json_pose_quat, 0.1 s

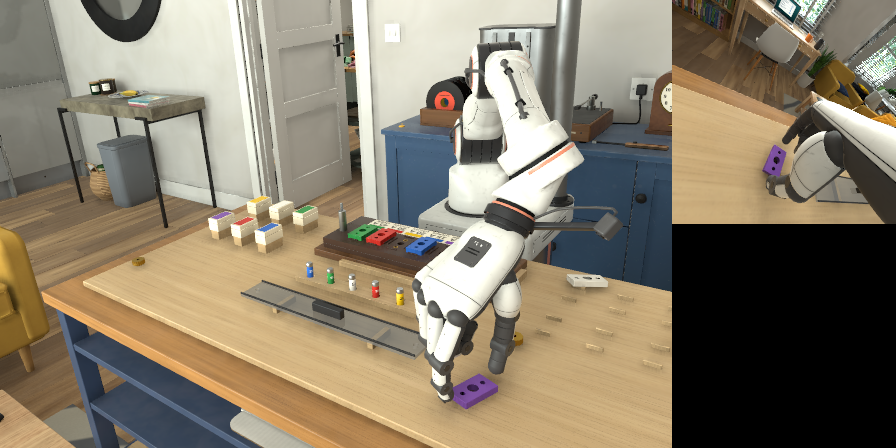R 793 342 884, 0 -1 -100, 95 -32 0, 44, tips 21 21 177, 21 112 178, 8 62 106, -14 57 94, -30 55 84. Base. Camera 1372 619 1358, -71 -60 -37, -62 78 -7
{"arm": {"position": [0.793, 0.342, 0.884], "rotation": [0.003, 0.812, 0.583, -0.001], "gripper": 0.044, "thumb": [0.021, 0.021, 0.177], "index": [0.021, 0.112, 0.178], "middle": [0.008, 0.062, 0.106], "ring": [-0.014, 0.057, 0.094], "little": [-0.030, 0.055, 0.084]}, "base": [0.000, 0.000, 0.000]}

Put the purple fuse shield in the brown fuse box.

{"arm": {"position": [0.792, 0.342, 0.875], "rotation": [0.002, 0.811, 0.585, -0.001], "gripper": 0.045, "thumb": [0.021, 0.022, 0.177], "middle": [0.008, 0.062, 0.105], "ring": [-0.014, 0.057, 0.093], "little": [-0.030, 0.055, 0.085]}}
